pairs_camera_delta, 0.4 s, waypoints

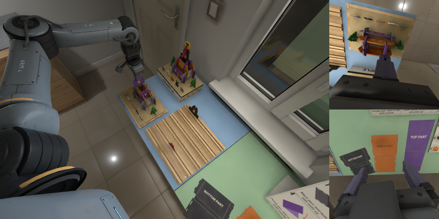R 415 449 429, 0 45 89, 68 66 -33, 94. L -152 -179 797, -1 46 89, -56 -74 38, 3. Base. Head 47 63. Camera 841, 0 -46 -89

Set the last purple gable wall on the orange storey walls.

R: position x=+0 y=+0 z=+0 | L: position x=+1 y=+4 z=+8 rotation rx=+0.2 ry=+0.5 rz=+0.4 grip=-3 | base forward=+0 left=+0 turn_left=+0.0 | head pan=-0.1 tilt=+0.0
